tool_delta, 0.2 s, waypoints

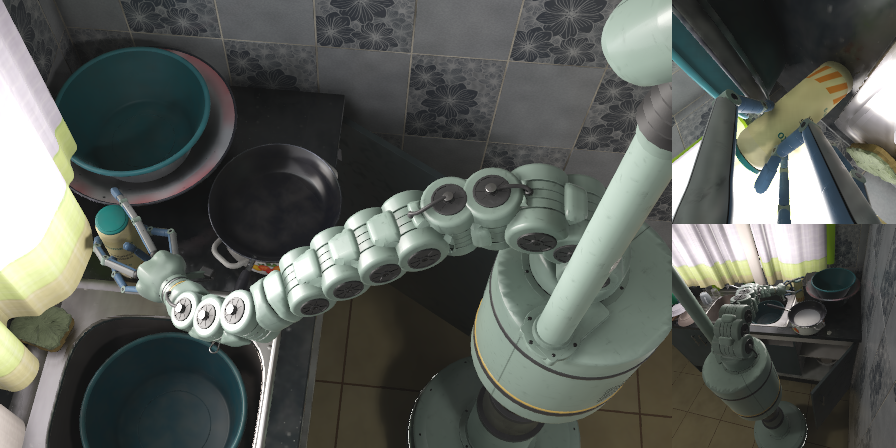R -422 1419 733, -61 38 70, -75 1 -66, 72, tips 0 -33 193, -37 12 116, 27 37 194, -28 39 194, -99 -32 190. Camera 2446, -1 88 47, 100 2 0

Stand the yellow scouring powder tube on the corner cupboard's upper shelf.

R484494475504500502485t500528491i500500501m490487498r510486498l500500500
